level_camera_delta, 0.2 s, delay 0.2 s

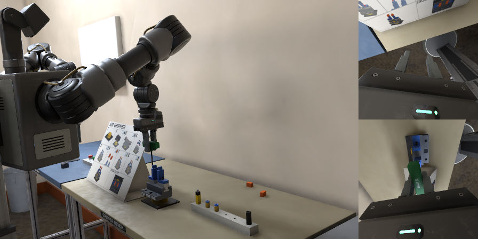R -130 295 1392, 0 100 0, -71 0 -71, 21. L -446 273 1532, 0 100 0, 9 0 -100, 44. Base. Camera 500, -1 14 99, 100 7 0

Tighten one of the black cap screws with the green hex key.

R503501502500610499479 L500500500 B500500500
